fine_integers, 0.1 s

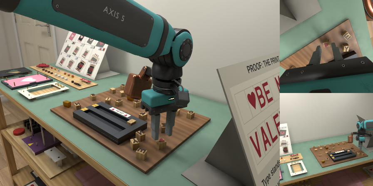R 647 -238 57, 0 0 -100, -79 62 0, 33. Camera 192 -351 351, 86 34 -37, 38 -92 3
64659,-23781,5711,13701,-28243,-19,3275

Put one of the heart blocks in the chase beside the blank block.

64662,-23641,4097,13712,-28237,-18,3275
